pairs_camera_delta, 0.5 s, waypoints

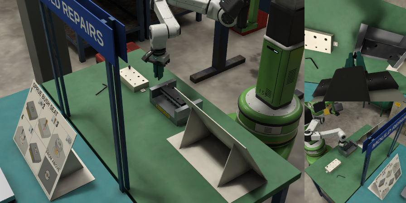R 31 -126 1961, 2 79 61, 85 30 -43, 12. Base. Camera 2103, -3 -79 -61

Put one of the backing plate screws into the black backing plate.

position x=+78 y=+53 z=-97 rotation rx=-0.5 ry=-12.1 rz=-9.2 grip=-11 | base forward=+0 left=+0 turn_left=+0.0
